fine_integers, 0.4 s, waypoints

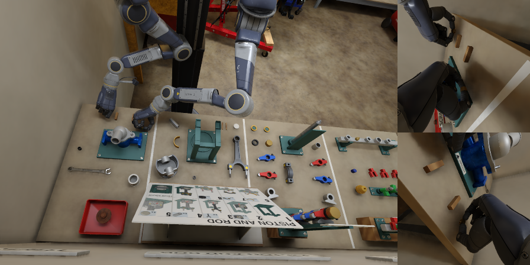R 255 -370 870, 8 -45 -89, 98 17 0, 2, tips 18 34 106, 18 59 108, 6 44 67, -10 42 60, -22 40 54. L 337 -186 872, 57 -6 -82, 12 99 0, 0, tips 18 -36 106, 19 -56 108, 6 -44 67, -10 -41 59, -21 -40 54. Base. Camera 783 -20 1765, -46 10 -88, -3 99 13
25520,-36970,87024,17648,21063,-4280,194,1785,3436,10636,1830,5860,10766,648,4400,6691,-976,4200,5975,-2164,4046,5363,33722,-18552,87235,1477,25243,-429,0,1766,-3564,10568,1874,-5588,10756,606,-4356,6727,-1019,-4082,5949,-2126,-4034,5383,0,0,0

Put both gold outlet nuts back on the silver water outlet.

25660,-36980,87047,17547,20938,-4412,13,1784,3591,10597,1883,5656,10702,646,4405,6709,-979,4204,5988,-2129,4105,5311,33456,-18317,87145,1478,25246,-430,0,1777,-3745,10483,1928,-5462,10702,603,-4366,6753,-1045,-4112,5937,-2073,-4035,5384,0,3,2
